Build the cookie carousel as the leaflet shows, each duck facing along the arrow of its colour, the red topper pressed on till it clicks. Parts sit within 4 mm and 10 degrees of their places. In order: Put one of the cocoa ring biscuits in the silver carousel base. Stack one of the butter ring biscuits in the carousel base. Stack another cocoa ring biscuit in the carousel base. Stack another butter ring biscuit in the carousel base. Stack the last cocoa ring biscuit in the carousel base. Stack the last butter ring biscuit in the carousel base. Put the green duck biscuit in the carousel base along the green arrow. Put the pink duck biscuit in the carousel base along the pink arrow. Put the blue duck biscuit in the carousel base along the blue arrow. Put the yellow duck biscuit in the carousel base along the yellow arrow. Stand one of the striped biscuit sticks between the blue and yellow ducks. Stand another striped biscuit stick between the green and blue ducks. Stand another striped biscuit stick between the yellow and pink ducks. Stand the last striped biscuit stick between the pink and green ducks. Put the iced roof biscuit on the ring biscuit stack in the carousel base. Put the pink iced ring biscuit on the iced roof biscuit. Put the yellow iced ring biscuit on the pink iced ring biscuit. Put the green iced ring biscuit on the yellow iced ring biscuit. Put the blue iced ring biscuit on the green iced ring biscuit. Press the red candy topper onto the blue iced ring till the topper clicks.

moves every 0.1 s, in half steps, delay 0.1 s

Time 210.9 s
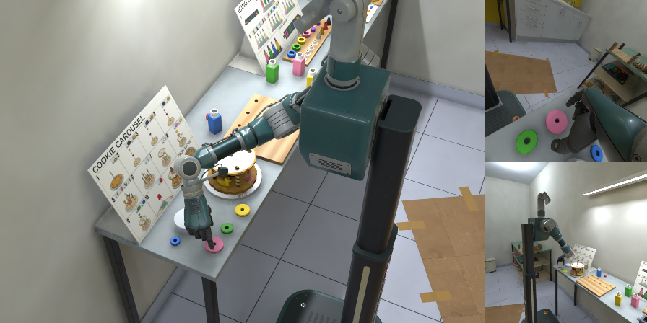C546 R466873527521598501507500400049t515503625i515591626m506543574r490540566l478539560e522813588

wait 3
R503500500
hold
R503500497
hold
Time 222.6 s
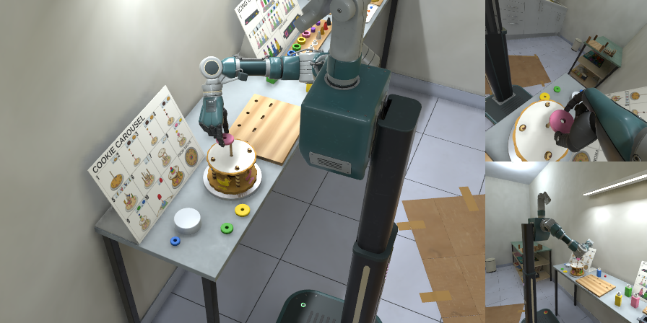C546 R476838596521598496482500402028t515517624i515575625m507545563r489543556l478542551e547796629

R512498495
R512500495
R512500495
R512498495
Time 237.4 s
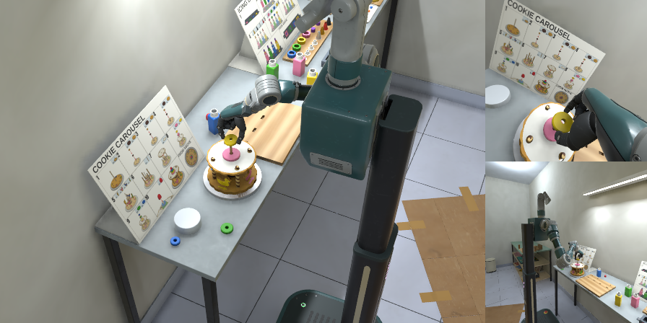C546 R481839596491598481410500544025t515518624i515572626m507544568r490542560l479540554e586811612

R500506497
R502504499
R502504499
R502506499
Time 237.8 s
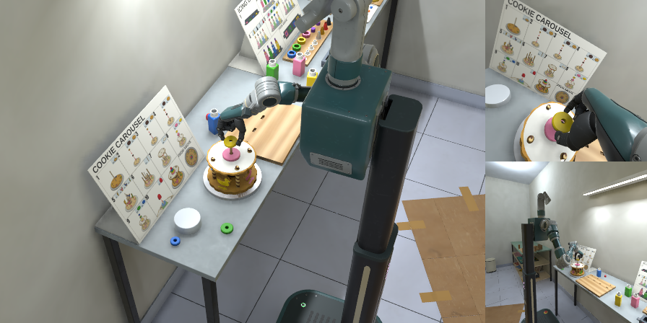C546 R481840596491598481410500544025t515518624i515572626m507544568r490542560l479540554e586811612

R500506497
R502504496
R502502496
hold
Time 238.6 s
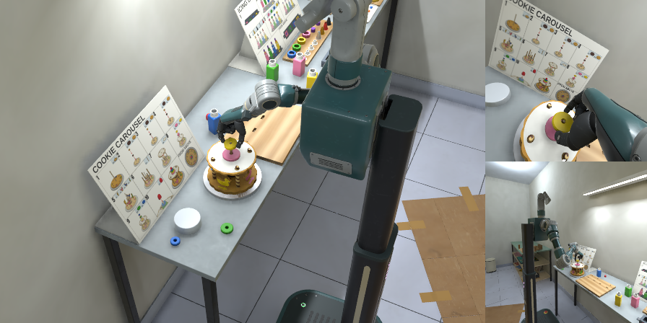C546 R481844596491598481410500544025t515518624i515572626m507544568r490542560l479540554e587812611

R502538496
R500530497
R502518499t501504500i500495499r500500501l500500501
R503508497
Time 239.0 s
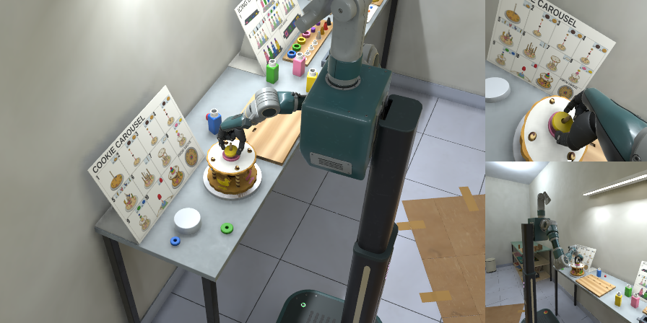C546 R480851596491598481410500544025t515518624i515572626m507544568r490542560l479540554e588813608

hold
R500500497
hold
Rt501503499i501496499
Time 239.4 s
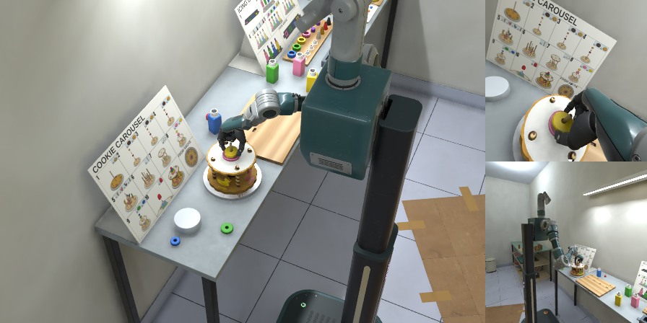C546 R481852596491598481410500544024t515519625i514572626m507544568r490542561l478540555e589813608

Rt500501500i500499500
Rt500499500i500501500
Rt500499500i500502500
Rt500498500i500502500
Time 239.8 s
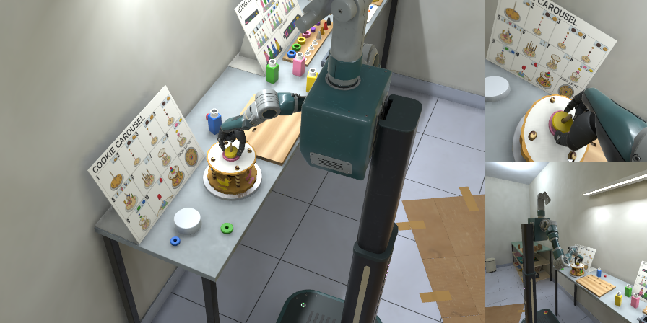C546 R481852596491598481410500544026t515517625i514574626m507544568r490542561l478540555e589813608

Rt500498500i500502500
Rt500495500i500506500m500500501r500500501l500500501
Rt500492500i500509500m500500504r500500502l500500502
Rt500494500m500500505l501499503
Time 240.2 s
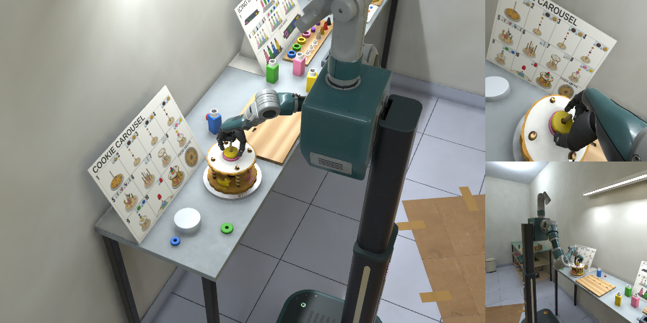C546 R481851596491598481410500544032t515514625i514578626m507544568r490542561l478540556e589813608

Rt500497500m500500504r500500502
R502496499m500500503r500500502l500499502
R504480502
R507466496t500503500i501499500r500499502l500500501
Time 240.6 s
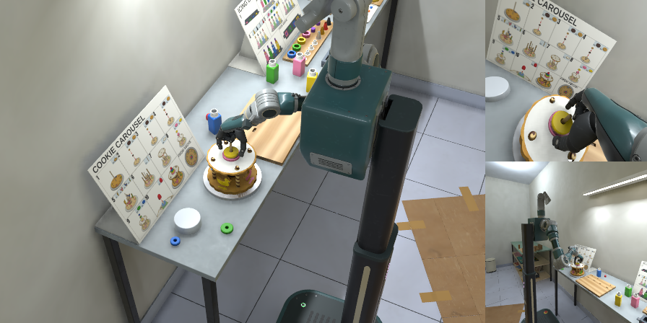C546 R481851596491598481410500544040t515509625i514584626m507543574r490542564l479539559e589813608

R504472462i501498500e497504497
R502486422t500507500i501494500m500500498r500499499l501501499
R499496401t500499500i500500499m499500500r500500501l500500501
R500500395t500504499i500496499m500500499r499500500l501500500
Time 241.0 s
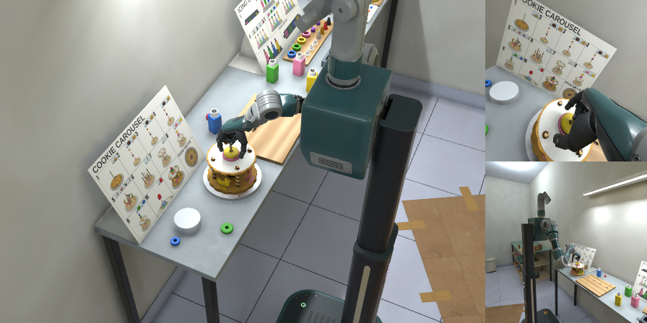C546 R481846586491598481410500544033t515514625i515580626m507544573r490540565l479539559e587814606

R500504395t500498500i500502500m500500501r500500501l500500501
R501508397m500500501
R501520399
R499534403t500499500
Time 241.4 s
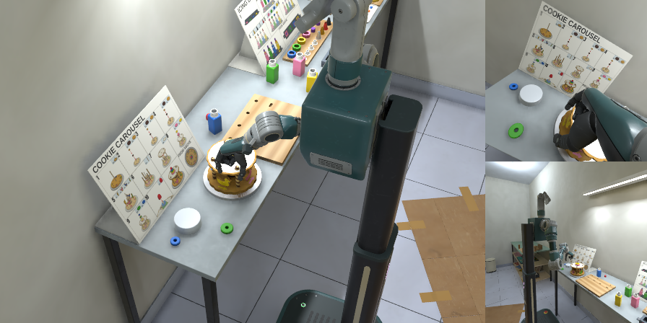C546 R481847563491598482410500544035t515512625i515582625m506543574r490540566l479539560e583822591

R499554416e501512446
R500570429e507506459
R501580446e510504468
R500580457
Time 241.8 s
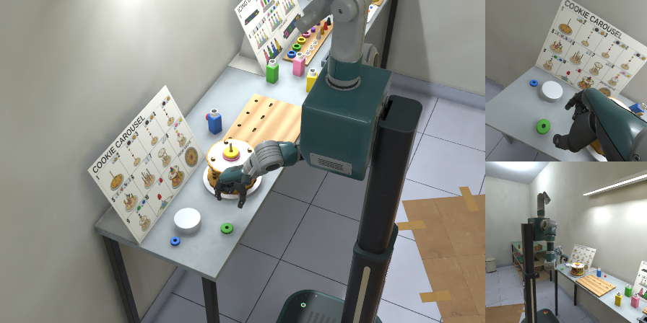C546 R481860546491598482410500544036t515512625i515582626m506543574r490540566l479539560e583826578

R501562473
R500540482
R501520492
R500508497
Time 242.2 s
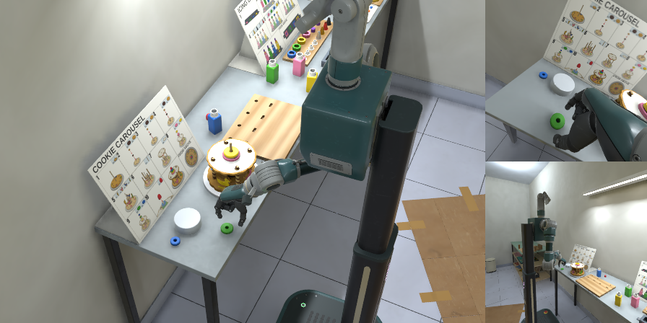C546 R481872541491598482410500544036t515512625i515582626m506543574r490540566l479539560e584826573

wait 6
R499500498
hold
hold
hold
R494510500
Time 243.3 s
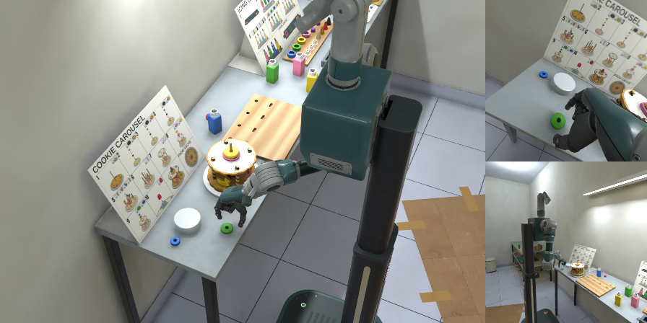C546 R480873541491598481410500544036t515512625i515582626m506543574r490540566l479539560e584826573

R490520501
R486530502
R486534502
R493530501
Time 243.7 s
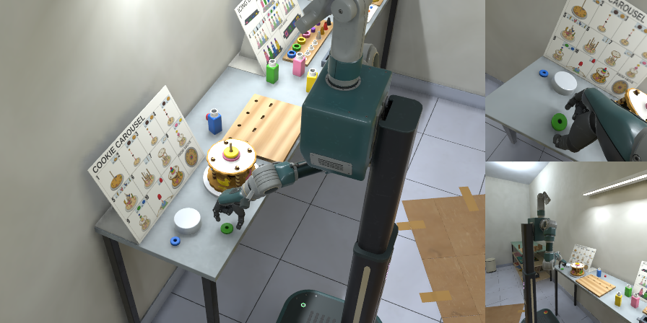C546 R479877541491598481410500544036t515512625i515582626m506543574r490540566l479539560e582827573

R499522498
hold
R502504499
hold
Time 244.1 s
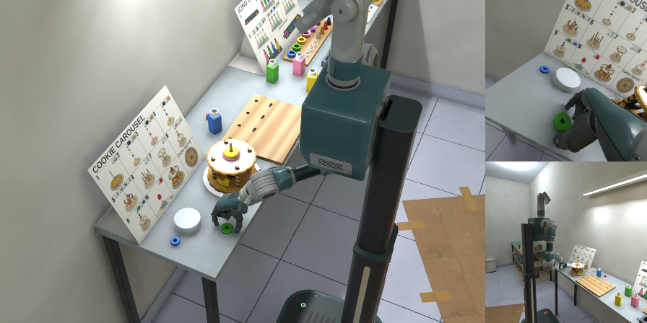C546 R477881542491598481410500544036t515512625i515582626m506543574r490540566l479539560e581827572

Rt500505500i500495500
hold
Ri500495500
Rt500504500i500495500
